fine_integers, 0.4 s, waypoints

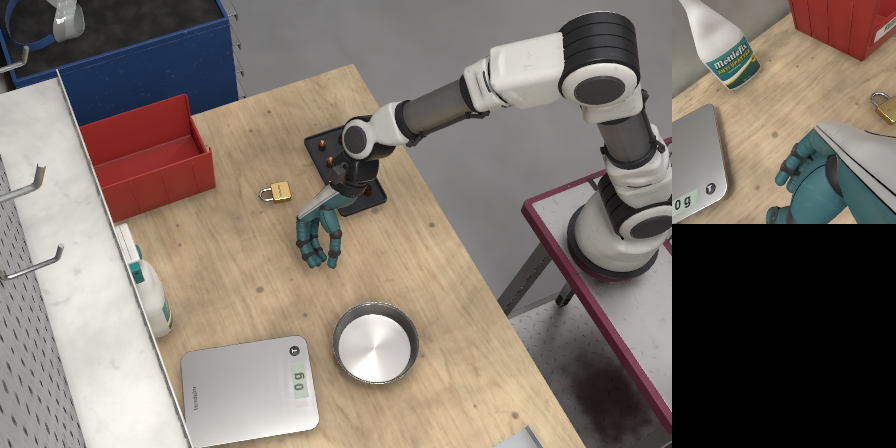R 829 -236 89, 20 74 -64, 57 -62 -54, 24, tips 15 27 124, 21 66 125, 4 67 125, -12 67 122. Camera 1106 343 1300, -23 -45 -86, -91 41 3
82914,-23609,8935,-22454,-6084,-5550,2386,1512,2732,12432,2064,6574,12536,404,6663,12514,-1235,6691,12166

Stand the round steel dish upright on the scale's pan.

83299,-15603,6621,-22456,-6090,-5549,2393,1536,2714,12441,2061,6594,12541,407,6671,12511,-1239,6727,12173
